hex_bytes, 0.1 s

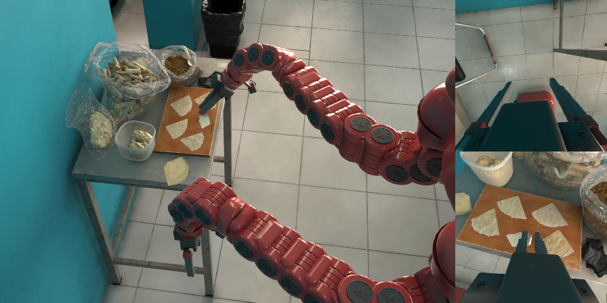R -90 1238 1246, -60 80 -3, -4 0 100, 14. L -99 1267 729, 0 100 0, 15 0 99, 80. Camera 1989, -1 76 65, 100 1 0

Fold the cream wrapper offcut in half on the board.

7EB8008197F17FE817D2F8007FF800800800800000
